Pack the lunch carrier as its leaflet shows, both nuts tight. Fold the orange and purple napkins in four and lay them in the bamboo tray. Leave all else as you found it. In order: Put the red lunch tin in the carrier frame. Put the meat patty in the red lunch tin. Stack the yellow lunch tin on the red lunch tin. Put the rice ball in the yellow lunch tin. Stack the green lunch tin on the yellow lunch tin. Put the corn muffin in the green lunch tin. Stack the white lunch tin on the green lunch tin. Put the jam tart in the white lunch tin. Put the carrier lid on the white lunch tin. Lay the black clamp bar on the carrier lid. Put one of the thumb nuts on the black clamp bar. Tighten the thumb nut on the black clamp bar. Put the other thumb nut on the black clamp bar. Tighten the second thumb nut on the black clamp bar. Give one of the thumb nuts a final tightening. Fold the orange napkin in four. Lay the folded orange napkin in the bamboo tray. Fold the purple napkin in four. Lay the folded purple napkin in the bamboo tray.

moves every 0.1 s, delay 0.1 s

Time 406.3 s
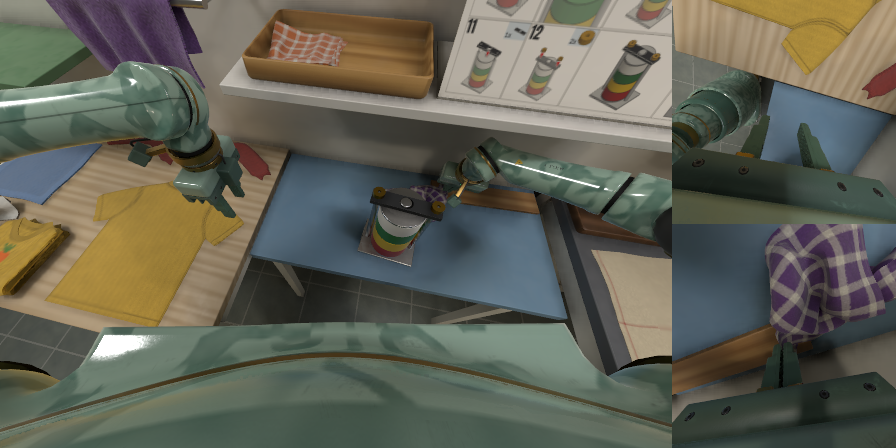C561 R586640358508593536405497531002e619561281 L449597316500600500514500599040e383539286

R517498477499504503500
R517498476499505503500
R517498476499505503500
R516498476498505503500
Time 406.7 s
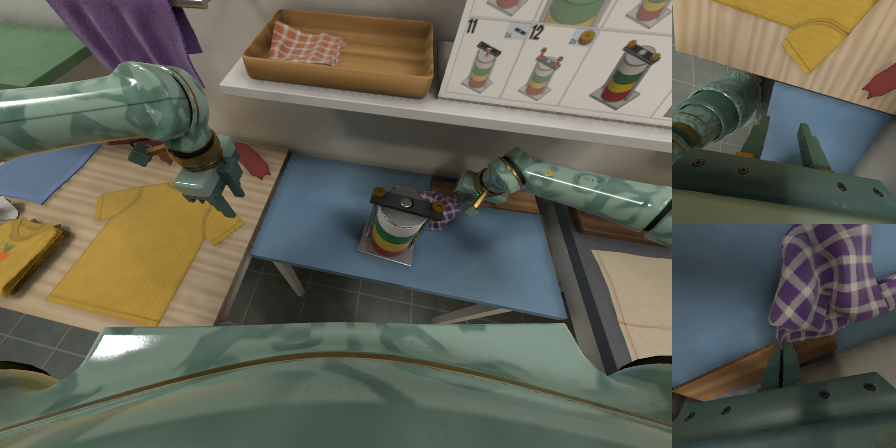C561 R595640347507594533408493539002e626558272 L449597316500600500514500599040e383539286

R515498475498505503500
R513497474498505503500
R509496471497506503500
R506494469496507504500
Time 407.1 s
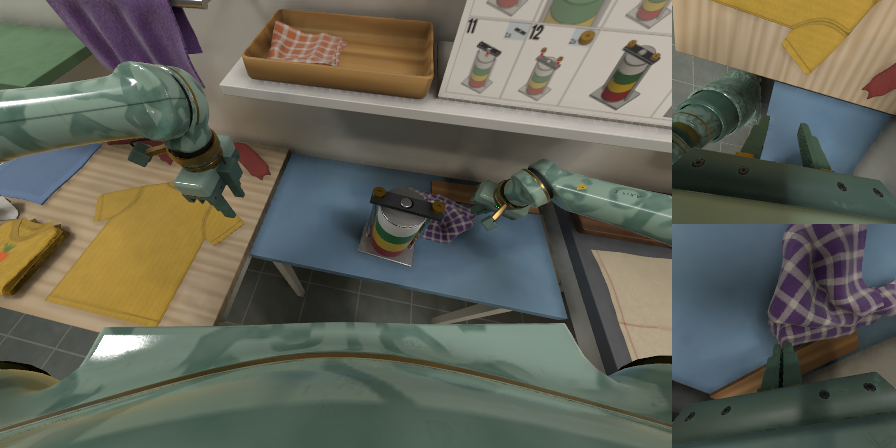C561 R601639335505595530412490546002e632554263 L449597316500600500514500599040e383539286

R504493468495507504500
R502494469495507503500
R501494469495506503500
R501492469495506504500
